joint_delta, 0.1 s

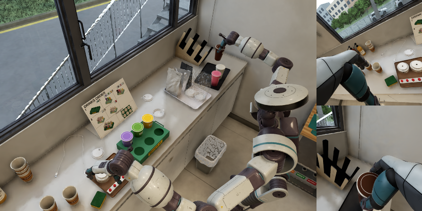R joints 123 108 -91 89 -129 76 -90, 418 -990 308, 37 -8 -93, -19 -98 1, 73, tips 21 10 153, 30 104 154, 6 104 154. L joints 98 54 -42 73 64 -87 8, 841 537 422, 0 0 -100, -100 0 0, 119, tips 22 14 152, 30 -130 154, 6 -130 154. Torso joints 502. Base. Camera 431 1090 1579, 18 -68 -71, -96 -27 1

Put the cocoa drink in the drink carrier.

R502496528574502566522486t501517499i499488499m501493499 L497500499499500502499500 T501 B500500500
